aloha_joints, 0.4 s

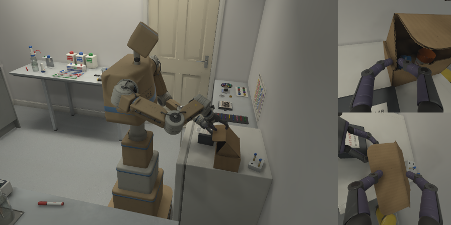R joints 72 16 -67 84 -63 -36 147, 546 -37 221, 54 37 -75, 84 -28 46, 53, tips 0 -36 146, 0 34 146. L joints 16 5 -42 83 15 -24 110, 555 58 117, 89 -32 -32, -31 -95 9, 10, tips 0 15 145, 0 -12 145. Torso joints 620. Base. Camera 444 -1260 991, -15 86 -49, 98 20 4
[0.283, 0.090, -0.727, 1.445, 0.263, -0.422, 1.912, 0.08, 0.000, 0.015, 0.145, 0.000, -0.012, 0.145, 1.261, 0.274, -1.168, 1.466, -1.105, -0.622, 2.571, 0.42, 0.000, -0.036, 0.146, 0.000, 0.034, 0.146, 0.620, 0.000, 0.000, 0.000]

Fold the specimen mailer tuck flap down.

[0.295, 0.307, -0.655, 1.535, -0.121, -0.313, 2.103, 0.14, 0.000, 0.017, 0.145, 0.000, -0.018, 0.146, 1.261, 0.275, -1.168, 1.465, -1.102, -0.623, 2.569, 0.41, 0.000, -0.035, 0.146, 0.000, 0.034, 0.146, 0.621, 0.000, 0.000, 0.000]
